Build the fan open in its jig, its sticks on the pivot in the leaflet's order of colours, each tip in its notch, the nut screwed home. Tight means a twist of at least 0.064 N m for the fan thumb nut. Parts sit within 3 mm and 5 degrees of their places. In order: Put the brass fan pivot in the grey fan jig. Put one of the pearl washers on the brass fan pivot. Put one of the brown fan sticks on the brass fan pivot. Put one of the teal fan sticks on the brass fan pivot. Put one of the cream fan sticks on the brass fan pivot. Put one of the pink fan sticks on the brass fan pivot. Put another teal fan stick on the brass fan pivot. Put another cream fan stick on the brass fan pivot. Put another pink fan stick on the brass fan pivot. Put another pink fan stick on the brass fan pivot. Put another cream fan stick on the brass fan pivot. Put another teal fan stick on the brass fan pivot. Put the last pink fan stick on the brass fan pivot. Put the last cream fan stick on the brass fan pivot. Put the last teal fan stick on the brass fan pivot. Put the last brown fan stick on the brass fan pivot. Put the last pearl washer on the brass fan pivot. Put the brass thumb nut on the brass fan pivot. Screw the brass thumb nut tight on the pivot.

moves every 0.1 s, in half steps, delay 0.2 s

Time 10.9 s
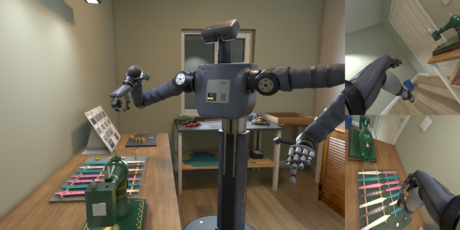C509 R438536511498600497437496422005t517532606i518562608m506544575r490540566l479539560e449533599 L599576422457570443542572556096t515512623i521394624m504394625r487393622l472396602e671495446

Re517558436
Re518554435
Re520546436
Re516532450
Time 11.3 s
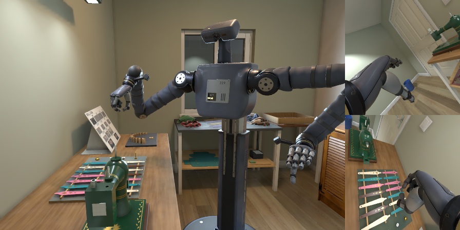C509 R438536511498600497437496422005t517532606i518562608m506544575r490540566l479539560e452548586 L598576422457570443542572556096t515512623i521394624m504394625r487393622l472396602e671495446

hold
hold
hold
R501508507
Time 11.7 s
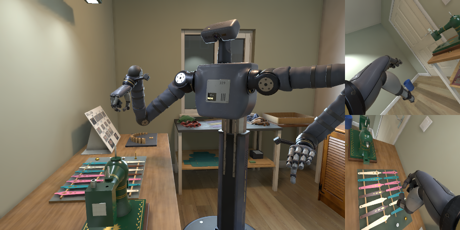C509 R438536511498600497437496422005t517532606i518562608m506544575r490540566l479539560e456555576 L598576422457570443542572556096t515512623i521394624m504394625r487393622l472396602e671495446

R502518514498502501500e512506537
R503536529e525506573
R505550543498502501500e541510596
R508566556497502503500e568518605
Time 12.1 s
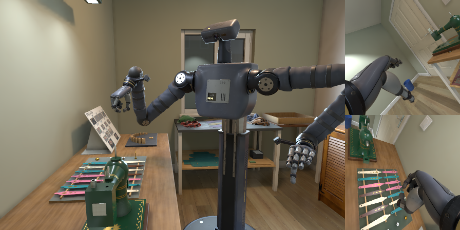C509 R438538512497600497437496423005t517532606i518562608m506544575r490540566l479539560e457556579 L598576422457570443542572556096t515512623i521394624m504394625r487393622l472396602e671495446

R510574562497502503500e592530603
R511578566497502503500e614540582
R511580566497504503500
R510580568
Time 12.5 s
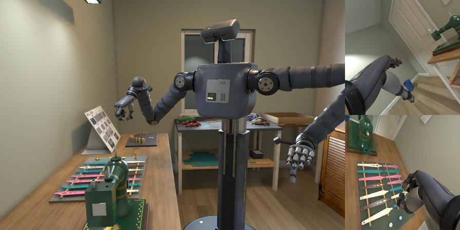C509 R440552523496600495436493423005t517532606i518562608m506544575r490540566l479539560e471560601 L598576422457570443542572556096t515512623i521394624m504394625r487393622l472396602e671495446

R510580568500504503500
R510582568498504504500
R510582568
R510582565498502501500
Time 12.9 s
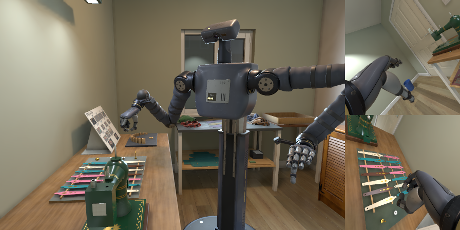C509 R442569538494600493434491425005t517532606i518562608m506544575r490540566l479539560e499567613 L598576422457570443542572556096t515512623i521394624m504394625r487393622l472396602e671495446

R509582558498502501500
R506578542498502501500
R502568524498502501500
R501550510
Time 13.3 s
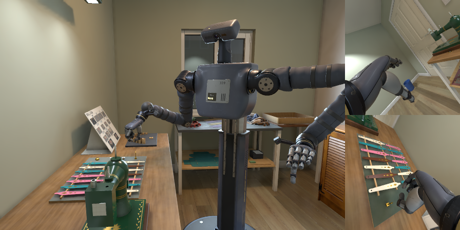C509 R444587552492599491433489426005t517532606i518562608m506544575r490540566l479539560e524565618 L599576422457570443542572556096t515512623i521394624m504394625r487393622l472396602e671495446

R501532504e511496504
R501514502e502494506
Re500496503
hold
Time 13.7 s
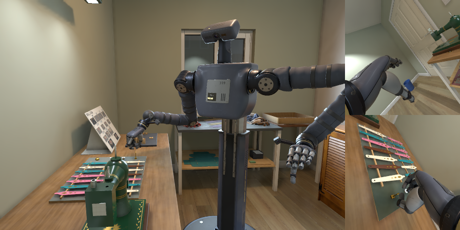C509 R444598555492599491433488427005t517532606i518562608m506544575r490540566l479539560e530565618 L598576422457570443542572556096t515512623i521394624m504394625r487393622l472396602e671495446

hold
R500510500
R500522500
R500530500
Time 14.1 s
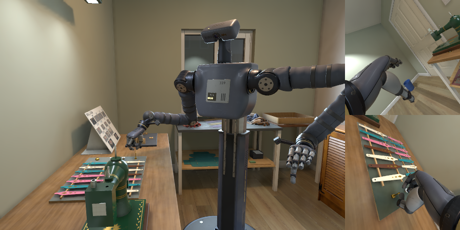C509 R444599555492599491433488427005t517532606i518562608m506544575r490540566l479539560e530564619 L598576422457570443542572556096t515512623i521394624m504394625r487393622l472396602e671495446

R500534500e501496504
R500532500e501496507
R500524500e501500502
R500514500
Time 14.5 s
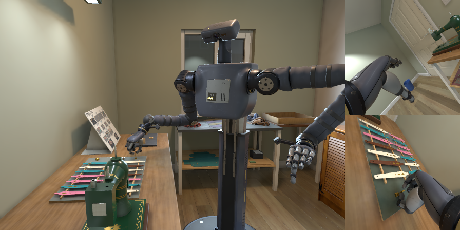C509 R444606555492599491433488427005t517532606i518562608m506544575r490540566l479539560e531564618 L598576422457570443542572556096t515512623i521394624m504394625r487393622l472396602e671495446

hold
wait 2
Rt500505500i500495500
hold
Ri500495500
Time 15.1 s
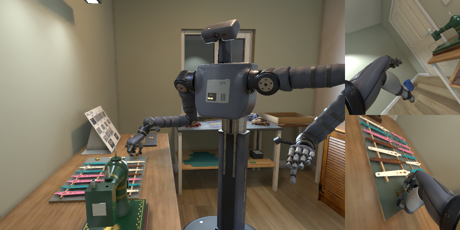C509 R444608555492599491433488427005t517532606i518562608m506544575r490540566l479539560e531564619 L598576422457570443542572556096t515512623i521394624m504394625r487393622l472396602e671495446

Ri501495500
Ri501495500
Rt500501500i501495500
Rt500499500i500499500
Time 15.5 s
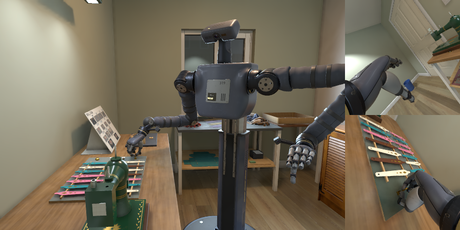C509 R444608555492599491433488427000t517537606i519556608m506543574r490540566l479539560e531564619 L598576422457570443542572556096t515512623i521394624m504394625r487393622l472396602e671495446

Rt500500499i500498499m500500499l500500499
Rt501503498i501496497m500500497r500500497l500500497
Rt501504497l501500497
Rt501505498i501495498m500500497r500500497
